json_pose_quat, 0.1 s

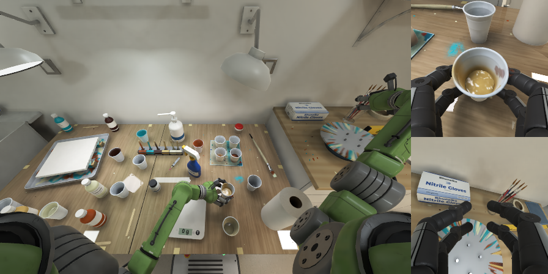R 625 -702 422, 79 -36 -50, -10 -88 47, 22, tips 18 -19 146, 18 19 146, -18 19 146, -18 -19 146. L 370 -107 47, 21 -79 -57, -97 -26 0, 50, tips 18 34 147, 18 -32 147, -18 -30 146, -18 30 146. Base. Head 0 48. Camera 111 -2 755, 67 0 -74, 0 -100 0
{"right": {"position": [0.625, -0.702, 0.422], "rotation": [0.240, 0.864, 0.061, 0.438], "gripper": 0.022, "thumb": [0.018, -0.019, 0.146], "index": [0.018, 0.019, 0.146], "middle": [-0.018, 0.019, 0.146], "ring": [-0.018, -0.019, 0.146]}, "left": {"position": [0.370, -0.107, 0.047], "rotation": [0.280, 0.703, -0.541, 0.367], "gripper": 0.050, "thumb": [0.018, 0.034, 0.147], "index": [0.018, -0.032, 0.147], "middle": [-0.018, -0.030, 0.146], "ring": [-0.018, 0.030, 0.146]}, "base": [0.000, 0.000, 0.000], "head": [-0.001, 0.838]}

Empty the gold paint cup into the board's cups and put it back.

{"right": {"gripper": 0.021, "thumb": [0.018, -0.018, 0.146]}, "left": {"position": [0.370, -0.107, 0.053], "gripper": 0.035, "thumb": [0.018, 0.031, 0.146], "index": [0.018, -0.027, 0.146], "middle": [-0.018, -0.027, 0.146], "ring": [-0.018, 0.028, 0.146]}}
